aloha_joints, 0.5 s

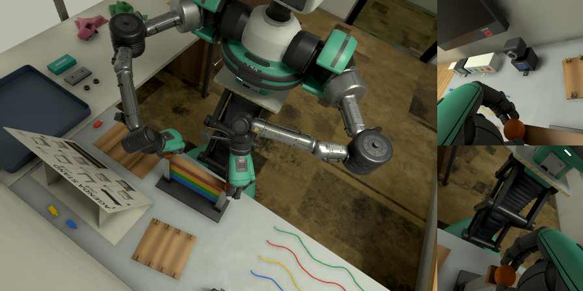R joints 90 29 -97 76 123 -100 -118, 428 -109 228, 0 0 -100, -97 24 0, 23, tips 15 27 124, 24 65 126, 7 65 125, -10 40 62, -21 39 56. L joints 87 41 -96 122 50 -103 118, 425 122 227, 0 0 -100, -79 -61 0, 23, tips 15 -28 124, 24 -65 125, 6 -66 125, -10 -40 62, -21 -39 56. Torso joints 357. Base. Camera 786 142 990, -52 -13 -84, -48 87 16
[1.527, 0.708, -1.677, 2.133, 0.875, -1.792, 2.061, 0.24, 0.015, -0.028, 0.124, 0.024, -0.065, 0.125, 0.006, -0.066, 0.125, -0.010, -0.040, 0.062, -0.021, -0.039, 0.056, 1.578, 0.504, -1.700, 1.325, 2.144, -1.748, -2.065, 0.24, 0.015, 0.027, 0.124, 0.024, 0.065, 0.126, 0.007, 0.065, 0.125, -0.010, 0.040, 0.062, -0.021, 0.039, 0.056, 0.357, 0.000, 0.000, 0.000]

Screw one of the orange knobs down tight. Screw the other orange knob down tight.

[1.619, 1.076, -1.783, 2.243, 0.929, -0.991, 0.967, 0.08, 0.016, -0.044, 0.120, 0.023, -0.057, 0.123, 0.005, -0.058, 0.123, -0.010, -0.041, 0.057, -0.021, -0.040, 0.053, 1.603, 0.878, -1.731, 1.712, 2.139, -1.101, -1.177, 0.07, 0.017, 0.045, 0.119, 0.022, 0.055, 0.123, 0.006, 0.057, 0.122, -0.010, 0.040, 0.058, -0.021, 0.040, 0.052, 0.357, 0.000, 0.000, 0.000]
